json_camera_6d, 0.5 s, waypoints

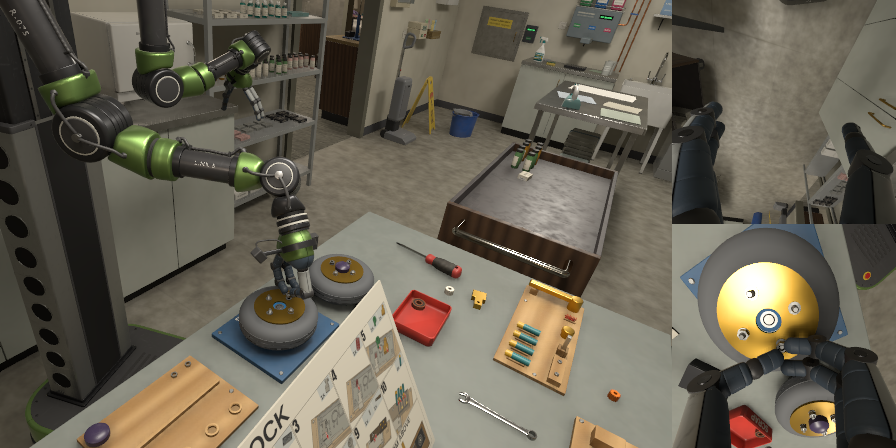R -90 141 869, -12 85 51, -56 -49 67, 0, tips 0 -9 129, 12 9 131, -12 3 128. L -328 -393 1499, -5 79 61, -91 -28 29, 126, tips 0 75 145, 12 -74 147, -12 -74 147. Base. Camera 648, 12 -86 -50
{"right": {"position": [-0.090, 0.141, 0.869], "rotation": [-0.822, 0.202, -0.532, -0.556, -0.485, 0.675], "gripper": 0.000, "thumb": [0.000, -0.009, 0.129], "index": [0.012, 0.009, 0.131], "middle": [-0.012, 0.003, 0.128]}, "left": {"position": [-0.328, -0.393, 1.499], "rotation": [-0.405, 0.537, -0.740, -0.913, -0.285, 0.293], "gripper": 0.126, "thumb": [0.000, 0.075, 0.145], "index": [0.012, -0.074, 0.147], "middle": [-0.012, -0.074, 0.147]}, "base": [0.000, 0.000, 0.000]}

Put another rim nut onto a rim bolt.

{"right": {"position": [-0.089, 0.147, 0.864], "rotation": [-0.770, -0.393, 0.503, 0.629, -0.334, 0.702], "gripper": 0.000, "thumb": [0.000, -0.004, 0.126], "index": [0.012, 0.002, 0.127], "middle": [-0.012, 0.003, 0.128]}, "left": {"position": [-0.328, -0.393, 1.499], "rotation": [-0.405, 0.537, -0.740, -0.913, -0.284, 0.294], "gripper": 0.126, "thumb": [0.000, 0.075, 0.145], "index": [0.012, -0.074, 0.147], "middle": [-0.012, -0.074, 0.147]}, "base": [0.000, 0.000, 0.000]}
